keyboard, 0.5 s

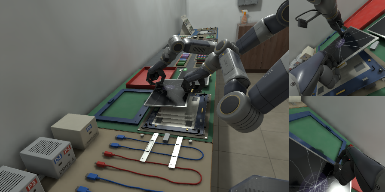R 26 387 942, 2 100 -1, -94 2 33, 0, tips 18 37 106, 19 59 108, 7 45 63, -10 43 56, -22 42 51. L 179 381 791, -8 100 2, 94 8 -33, 0, tips 18 -38 107, 19 -58 108, 7 -45 63, -10 -43 56, -22 -41 51. Base. Camera 444, -4 42 90, 100 10 0

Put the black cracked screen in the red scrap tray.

R> a12 r2 w33 j1 L> a11 f2 w33 i1 j1
